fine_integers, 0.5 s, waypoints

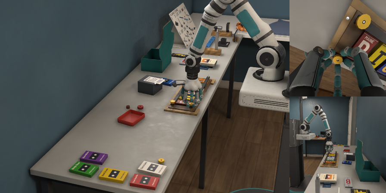R 452 -77 56, 0 0 -100, -42 -91 0, 34, tips 0 -25 147, 24 -7 146, 15 20 146, -15 20 147, -24 -8 146. Base. Camera -37 2014 1078, 31 -85 -42, -94 -34 -1
45175,-7711,5574,30672,-6707,-19,3428,0,-2490,14684,2386,-734,14613,1501,2037,14624,-1490,2034,14653,-2396,-776,14619,0,0,0

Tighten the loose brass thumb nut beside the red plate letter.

45175,-7731,5547,29973,9277,-25,3438,0,-2521,14640,2469,-769,14624,1549,2109,14634,-1468,2107,14644,-2405,-790,14616,-1,1,0
